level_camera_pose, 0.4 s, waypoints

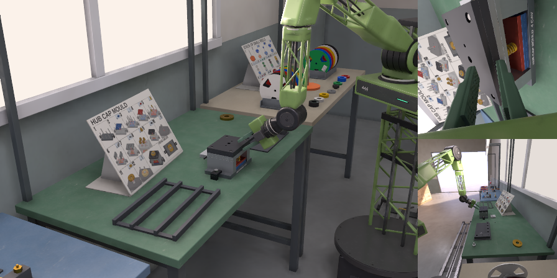R 111 684 1648, -70 60 38, 53 80 -29, 25. Base. Camera 788, -1 37 93, 100 2 0
R528671662430560538553580471025 B500500500

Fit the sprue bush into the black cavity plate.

R528662662430560538553580471025
